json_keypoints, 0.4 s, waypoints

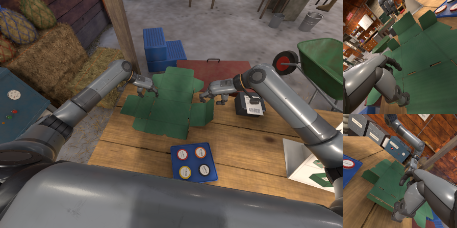R 503 -112 138, 1 14 -99, 7 99 14, 30, tips 17 14 109, 27 78 110, 6 44 75, -13 40 66. L 580 211 36, 5 -7 -100, -25 97 -7, 44, tips 17 -6 121, 27 -89 124, 6 -44 75, -13 -40 67. Base. Head 9 59. Camera 118 11 635, 51 8 -86, 15 -99 0
{"right": {"points": [502.4, -128.5, 256.7, 501.5, -136.2, 134.3, 505.2, -86.9, 141.4], "thumb": [16.9, 14.4, 108.5], "index": [26.8, 78.1, 110.3], "middle": [5.6, 43.6, 74.6], "ring": [-13.1, 40.2, 66.2]}, "left": {"points": [574.9, 218.5, 155.8, 572.4, 241.7, 33.8, 588.2, 179.5, 38.6], "thumb": [17.1, -5.6, 120.9], "index": [27.4, -88.7, 124.1], "middle": [5.6, -44.1, 75.3], "ring": [-13.1, -40.0, 67.0]}, "base": [0.0, 0.0, 0.000], "head": [0.153, 1.030]}

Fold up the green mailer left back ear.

{"right": {"points": [502.3, -94.5, 252.6, 500.2, -111.5, 130.3, 506.9, -53.4, 136.2], "thumb": [16.8, 8.7, 116.1], "index": [27.0, 84.2, 117.0], "middle": [5.6, 43.8, 74.3], "ring": [-13.4, 40.9, 65.6]}, "left": {"points": [605.0, 236.0, 152.8, 606.0, 253.3, 30.8, 621.5, 200.4, 36.0], "thumb": [17.2, -11.8, 113.1], "index": [27.2, -81.5, 115.8], "middle": [5.6, -43.4, 75.3], "ring": [-13.0, -40.2, 67.1]}}
